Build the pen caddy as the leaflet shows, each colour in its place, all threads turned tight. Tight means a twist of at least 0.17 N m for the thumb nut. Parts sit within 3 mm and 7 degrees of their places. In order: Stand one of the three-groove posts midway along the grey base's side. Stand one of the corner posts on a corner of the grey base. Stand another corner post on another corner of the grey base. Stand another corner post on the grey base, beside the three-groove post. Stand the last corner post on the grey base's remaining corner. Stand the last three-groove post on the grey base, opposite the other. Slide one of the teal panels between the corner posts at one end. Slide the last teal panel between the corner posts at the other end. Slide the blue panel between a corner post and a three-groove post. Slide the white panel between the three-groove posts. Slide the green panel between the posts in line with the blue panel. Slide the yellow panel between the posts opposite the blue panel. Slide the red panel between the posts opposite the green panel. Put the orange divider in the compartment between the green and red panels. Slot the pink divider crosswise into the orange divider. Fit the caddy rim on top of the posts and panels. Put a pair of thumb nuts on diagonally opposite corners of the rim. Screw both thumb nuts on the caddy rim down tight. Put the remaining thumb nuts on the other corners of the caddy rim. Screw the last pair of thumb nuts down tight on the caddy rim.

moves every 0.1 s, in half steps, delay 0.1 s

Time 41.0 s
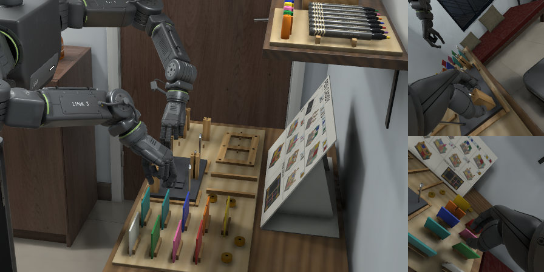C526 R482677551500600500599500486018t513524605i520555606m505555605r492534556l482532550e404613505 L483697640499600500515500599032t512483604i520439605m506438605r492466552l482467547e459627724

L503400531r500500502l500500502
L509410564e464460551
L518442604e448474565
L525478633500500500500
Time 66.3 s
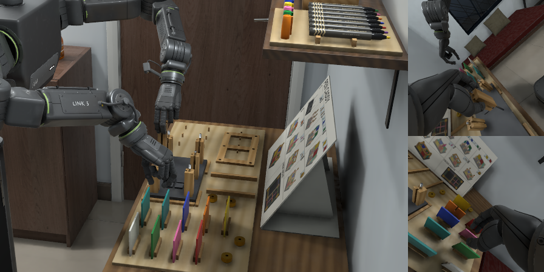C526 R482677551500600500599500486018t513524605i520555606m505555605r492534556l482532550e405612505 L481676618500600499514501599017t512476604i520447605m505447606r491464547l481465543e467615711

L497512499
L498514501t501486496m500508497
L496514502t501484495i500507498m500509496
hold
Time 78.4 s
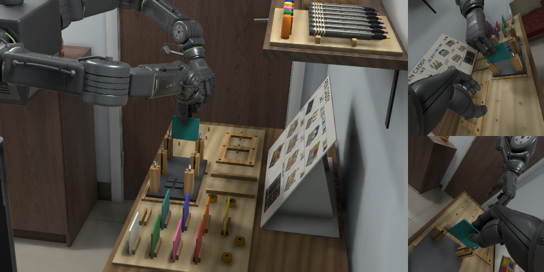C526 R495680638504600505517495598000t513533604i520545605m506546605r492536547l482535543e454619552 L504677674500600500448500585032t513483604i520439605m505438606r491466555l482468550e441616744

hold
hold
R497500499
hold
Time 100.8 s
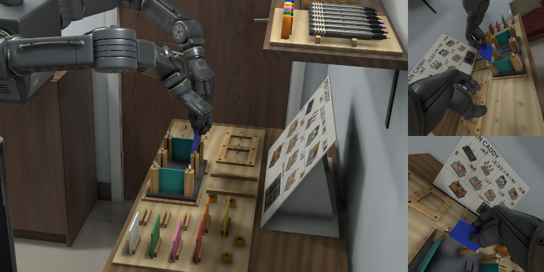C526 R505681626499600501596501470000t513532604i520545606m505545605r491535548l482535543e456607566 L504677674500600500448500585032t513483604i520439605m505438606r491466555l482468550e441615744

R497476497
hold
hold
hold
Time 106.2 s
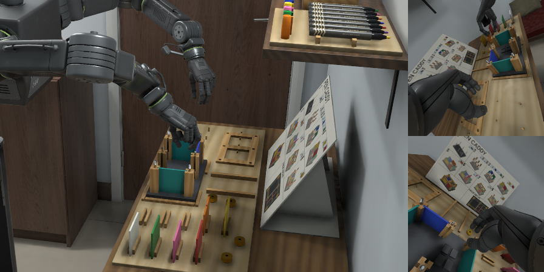C526 R496681604507600504598494480018t512524604i520555606m505555605r492534556l482533550e447603540 L504677674500600500448500585032t513483604i520439605m505438606r491466555l482468550e441615744

R438504359498496505500e385532368
R437504357498496505500e368550373
R437506357497496503500e353558384
R437504357495496504500e344552402
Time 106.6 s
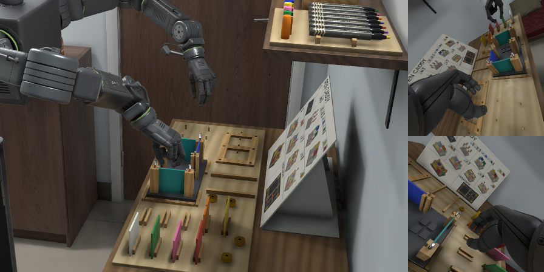C526 R485681578504600503598497483018t512524604i520555606m505555605r492534556l482533550e429606519 L504677674500600500448500585032t513483604i520439605m505438606r491466555l482468550e441615744

R438504359495496504500e340550423
R440508363
R443518365497496503500
R451532388497498503500
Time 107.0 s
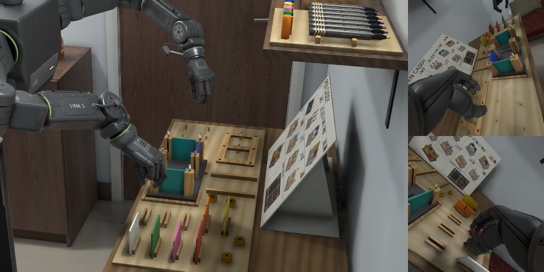C526 R476682555502600501599498485018t512524604i520555606m505555605r492534556l482533550e403615504 L504677673500600500448500585032t513483604i520439605m505438606r491466555l482468550e441615744

R466546425
R482546460
R491532484
hold
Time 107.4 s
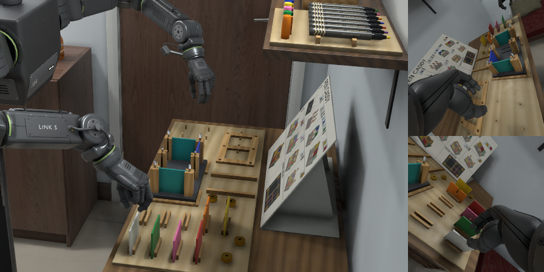C526 R469688540500600500599500486018t512524604i520555606m505555605r492534556l482533550e388619501 L503677673500600500448500585032t513483604i520439605m505438606r491466555l482468550e441615744

hold
hold
hold
hold
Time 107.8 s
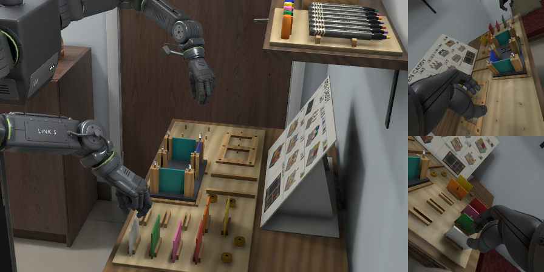C526 R469690540500600500599500486018t512524604i520555606m505555605r492534556l482533550e388620501 L504677673500600500448500585032t513483604i520439605m505438606r491466555l482468550e441615744

hold
R501498502
R501498502
hold
hold
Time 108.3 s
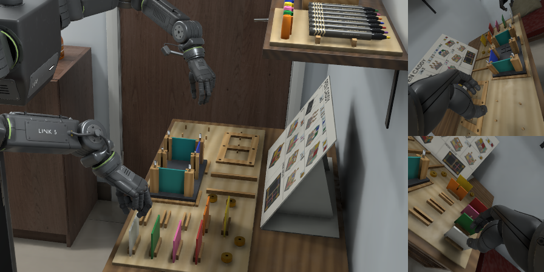C526 R469690540500600500599500486018t512524604i520555606m505555605r492534556l482533550e388620501 L504677673500600500448500585032t513483604i520439605m505438606r491466555l482468550e441615744

hold
R498522501
R498544501t501503500i500496500m500497500
R500560500t501505500i500493500m500495500
R500558500m500495500
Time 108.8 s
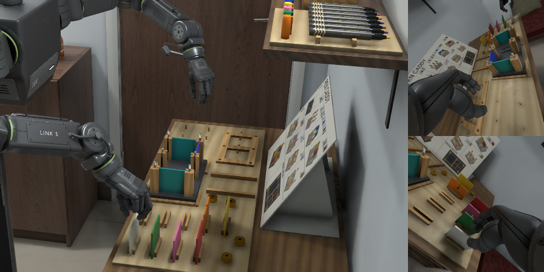C526 R469693540500600500599500486017t512524604i520554606m505554605r492534556l482533550e389620501 L504677673500600500448500585032t513483604i520439605m505438606r491466555l482468550e441615744

R498542501t500504500i499493499m500494499
Rt500504500i499493499m500494499
Rt500504500m500495500
Rt500504500m500496500
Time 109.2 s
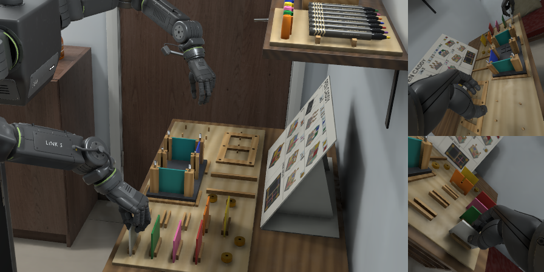C526 R470701540500600500599500486004t513530604i520545605m505547605r492534556l482533550e393622502 L504677673500600500448500585032t513483604i520439605m505438606r491466555l482468550e441615744

Rt500502499i500499499m500501500
Rt501507498i499497499m500499499r500500499l500500499
R500486500t501511496i499495498m499497498r500500497l500500498
R500458500t501510497l501500498
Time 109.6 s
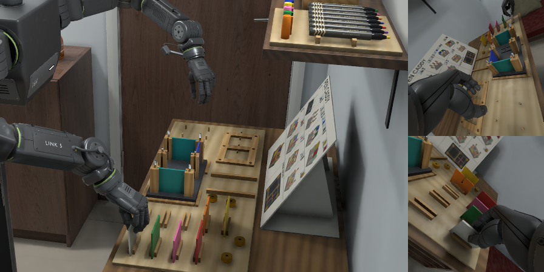C526 R470701540500600500599500486001t513531604i520544605m506545605r492534555l482533550e393622502 L504677673500600500448500585032t513483604i520439605m505438606r491466555l482468550e441615744

R498422501i499494498m499496498l501500498
R496390500t501508497m500496498r500500498l501500498
R500374509500496500500r500500498
R504374524500490500500r500500498l500500498
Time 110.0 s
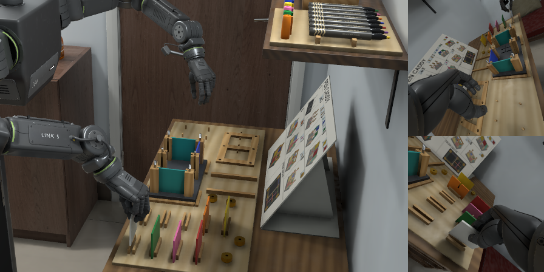C526 R470691540500600500599500486000t513532604i520544605m505545605r492533552l483533547e388620501 L504677673500600500448500585032t513483604i520439605m505438606r491466555l482468550e441615744

R512396551500474500500r500500498l500500498
R522432582500450500500r500500498
R531462611500432500500t501508498r500501498l500501498
R534484629502420499500e593468517
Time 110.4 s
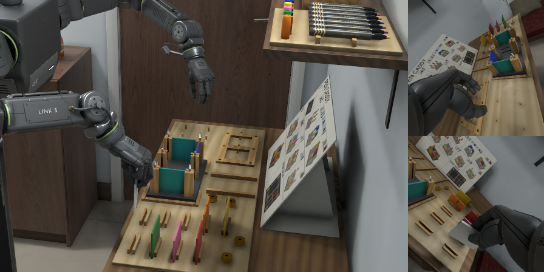C526 R472673546500600500600500498000t513531604i520543605m505545605r492533550l482533545e388617501 L504677673500600500448500585032t513483604i520439605m505438606r491466555l482468550e441615744

R539494638503418497500
R539498640503416497500
R538498643503416497500r500501499l500501499
R539498645503416497500
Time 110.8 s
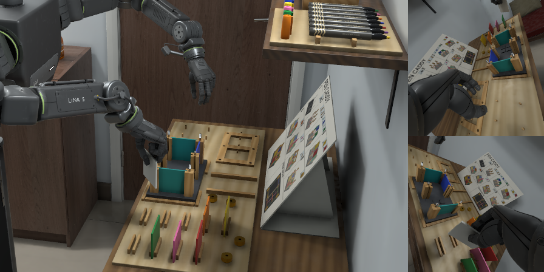C526 R478672568501600500591499542000t513531604i520543605m505545605r492534549l482534544e405612505 L504677673500600500448500585032t513483604i520439605m505438606r491466555l482468550e441616744

R539500645503416497500e630480573
R541502644504416498500e627494583
R540500642504416498500
R539500640504418498500
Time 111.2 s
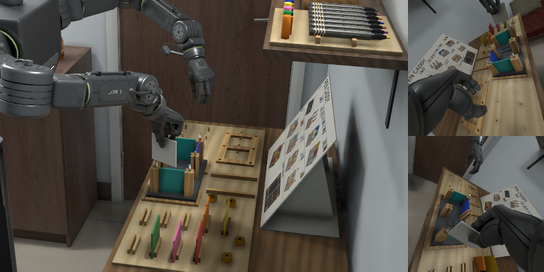C526 R485671591501600501561499579000t513531604i520543605m505545605r492535548l482535543e425609515 L504677673500600500448500585032t513483604i520439605m505438606r491466555l482468550e441615744

R533504626505426496500
R524510601505442498500
R514512566505462498500
R505510535504480498500
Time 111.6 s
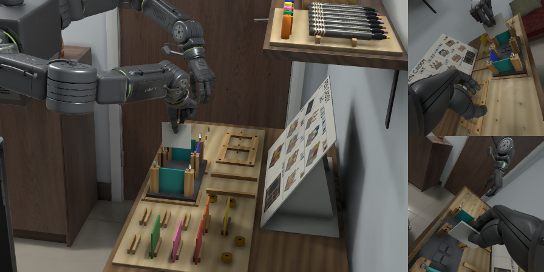C526 R491672612500600503523497597000t513531604i520543605m505545605r492535548l482535543e442614530 L504677674500600500448500585032t513483604i520439605m505438606r491466555l482468550e441615744

hold
hold
hold
hold
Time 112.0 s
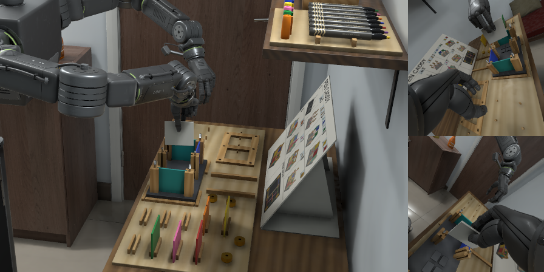C526 R492673616501600504514496599000t513531604i520543605m505545605r492535548l482535543e445617534 L504677674500600500448500585032t513483604i520439605m505438606r491466555l482468550e441615744

hold
hold
R497498497
R496498495t502508497m500497499r499501500
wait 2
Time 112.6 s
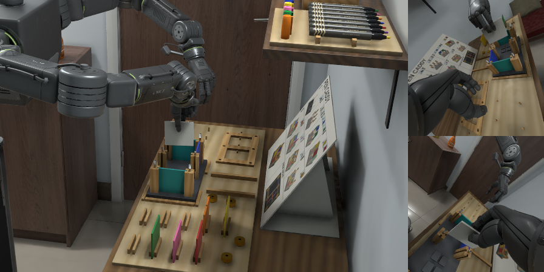C526 R492673616501600504514496599000t513531604i520543605m506545605r492536548l482535543e444617534 L504677674500600500448500585032t513483604i520439605m505438606r491466555l482468550e441615744

hold
R500506500500510500500
R502514499502520504500e501490502
R503522501502518510500e506500508
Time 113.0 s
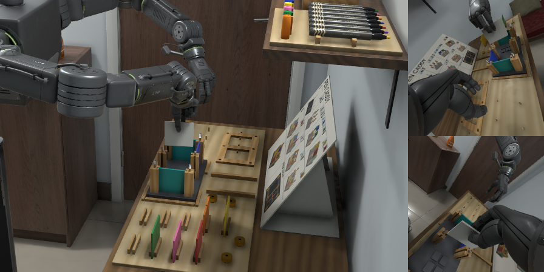C526 R492674616501600504517496598000t513531604i520543605m506545605r491536548l482535543e444617534 L504677674500600500448500585032t513483604i520439605m505438606r491466555l482468550e441615744

R504524500502512514500e510514513
R502520499501504513500e509518511
hold
hold
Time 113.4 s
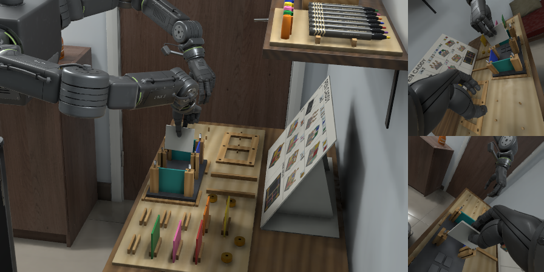C526 R492678616494600505524496597000t513531604i520543605m506545605r491536548l482535543e445618535 L504677674500600500448500585032t513483604i520439605m505438606r491466555l482468550e441615744

hold
R497498499
hold
R497500499502502499500
hold
R497504499504502498500
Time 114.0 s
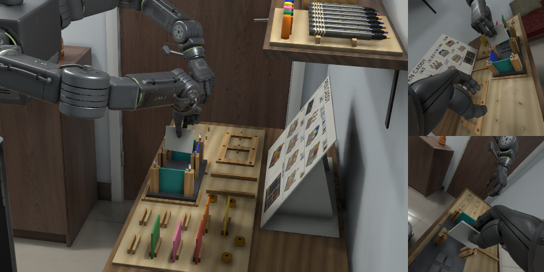C526 R492678616493600506524496597000t513531604i520543605m506545605r491536548l482535543e445618535 L504677674500600500448500585032t513483604i520439605m505438606r491466555l482468550e441615744

R497506499
R499508498
R502506499
R502506499498500496500
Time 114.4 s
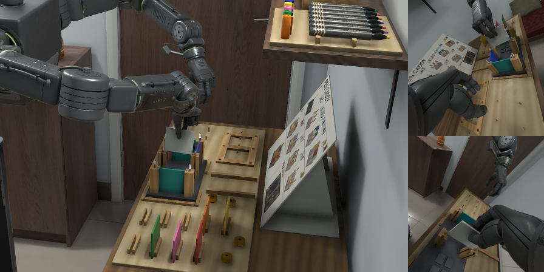C526 R492679616494600507525495597000t513531604i520543605m506545605r491536548l482535543e445619535 L504677674500600500448500585032t513483604i520439605m505438606r491466555l482468550e441615744

R497506499499500492500
R491506500499500487500
R488506499500500489500
R489506500499500492500
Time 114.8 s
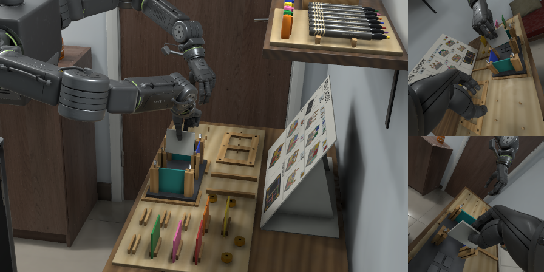C526 R493680616498600506524494597000t513531604i520543605m506545605r491536548l482535543e445619534 L504677674500600500448500585032t513483604i520439605m505438606r491466555l482468550e441615744

hold
hold
hold
R497498499
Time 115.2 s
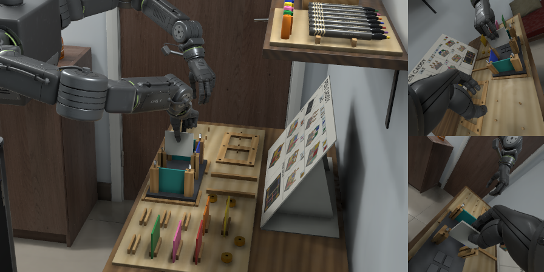C526 R492681616501600506524494597000t513531604i520543605m506545605r491536548l482535543e444619534 L504677674500600500448500585032t513483604i520439605m505438606r491466555l482468550e441615744

hold
R497502499
R497520499
R497540499
R497556499502500499500
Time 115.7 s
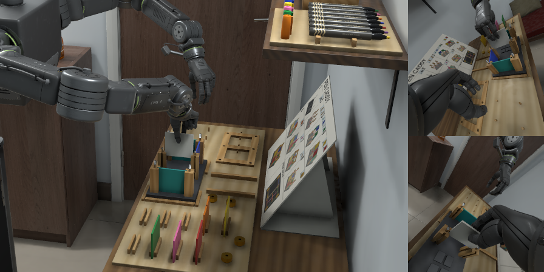C526 R492683616501600506524494597000t513531604i520543605m506545605r491536548l482535543e445619534 L504677674500600500448500585032t513483604i520439605m505438606r491466555l482468550e441615744

R497564499
R497564497e505534511
R497558497t502506498i498496498
R497540499t501502500i499499500m500499500
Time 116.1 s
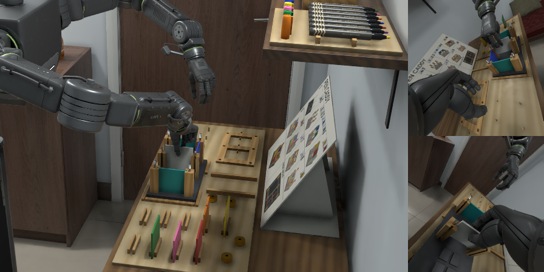C526 R492693616501600506524494597000t513531604i520543605m506545605r491536548l482535543e445625535 L504677674500600500448500585032t513483604i520439605m505438606r491466555l482468550e441615744

R497522499t500499500i500501500m500501500
Rt500499500i501501500m500502500
Rt500498500i501502500m500502500
Rt500498500i500503500m500503500
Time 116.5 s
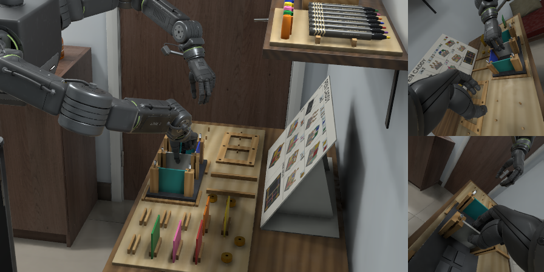C526 R492697616501600506524493597003t513529604i520544605m506546605r491536548l482535543e445628536 L504677674500600500448500585032t513483604i520439605m505438606r491466555l482468550e441615744

Rt500495500i500507500m500507500r500499501l500499501
Rt500497500i500508500r500498503l500499503
Ri500506500r500499502
Rr500499505l501499504
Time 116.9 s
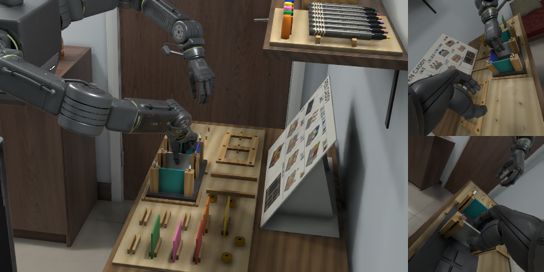C526 R492697616501600506524493597013t513526604i520550605m506552605r491535549l482534544e445628536 L504677674500600500448500585032t513483604i520439605m505438606r491466555l482468550e441615744

R497494499l501499503
R497470499r500500504l501499503
R497442497t500498500i500502500m500501500
R496414486500506500500l500500501
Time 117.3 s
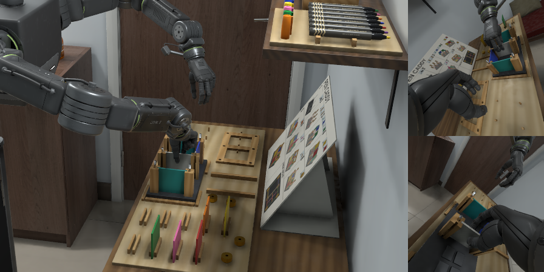C526 R492695616501600506524493597015t513525604i520553605m506554605r491534554l482533549e445627536 L504677674500600500448500585032t513483604i520439605m505438606r491466555l482468550e441615744

R493404466500516500500r500500501l500500501
R489426426498538501500e457434445
R483458389499558503500e434430427
R478484365499574503500e417442419
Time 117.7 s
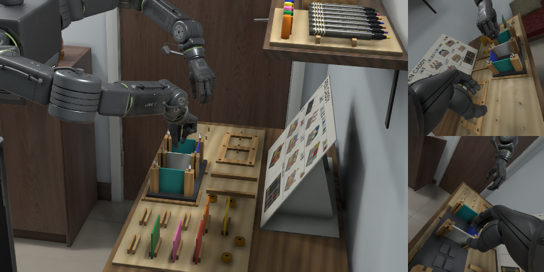C526 R491682609502600505536494593018t513524604i520555605m506554605r491534555l482533550e442618530 L504677674500600500448500585032t513483604i520439605m505438606r491466555l482468550e441615744

R477498352500580504500
R475502349500582504500
R477504348498582505500
R477504348497584503500
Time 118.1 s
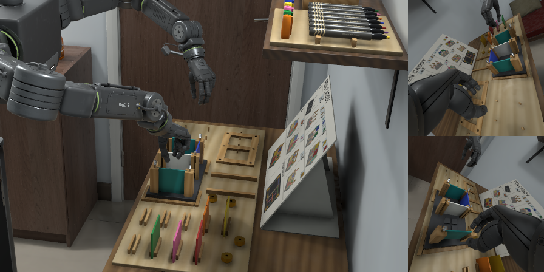C526 R488681585502600504573496568019t513524604i520555605m506554605r491534555l482533550e427611516 L504677674500600500448500585032t513483604i520439605m505438606r491466555l482468550e441615744

R479504347495584504500
R478504345495584504500e403518456
R478506345495584504500e415512468
R479514351495584504500
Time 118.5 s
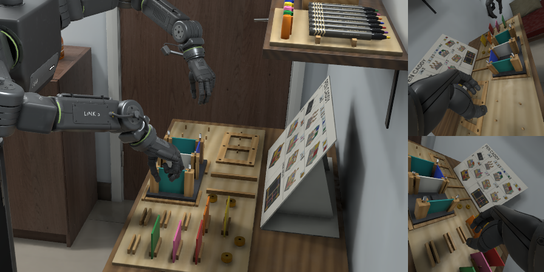C526 R485682561501600502596498528019t513524604i520555605m506554605r491534555l482533550e410615506 L504677673500600500448500585032t513483604i520439605m505438606r491466555l482468550e441615744

R480524364495580502500
R484540402496558502500
R490550439
R495542469
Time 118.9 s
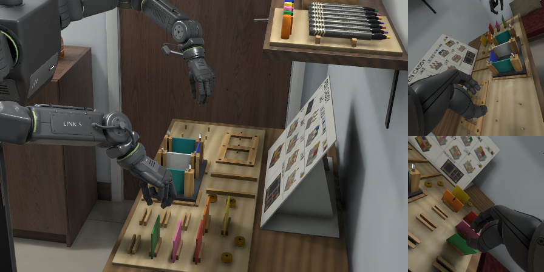C526 R482686541500600501599500489019t513524604i520555605m506554605r491534555l482533550e399617503 L504677673500600500448500585032t513483604i520439605m505438606r491466555l482468550e441615744

hold
hold
hold
hold
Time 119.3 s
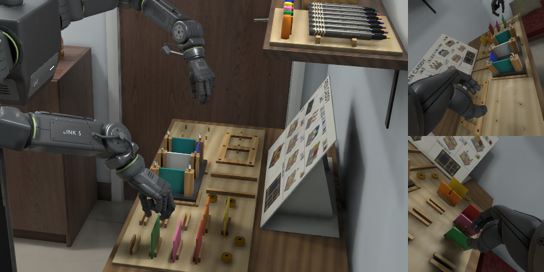C526 R482691538500600500599500485019t513524604i520555605m506554605r491534555l482533550e399619503 L504677673500600500448500585032t513483604i520439605m505438606r491466555l482468550e441615744

hold
hold
hold
R499498503
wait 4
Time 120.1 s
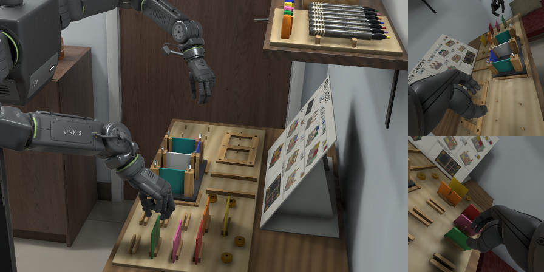C526 R482690538500600500599500485019t513524604i520555605m506554605r491534555l482533550e399619503 L504677673500600500448500585032t513483604i520439605m505438606r491466555l482468550e441615744

R497520499
R497542499t500503500i500497500m500497500
R497556499t500505500i500494500m500495500
R495556498t500505500m500495500
R496540500t500505500i500494500m500494500
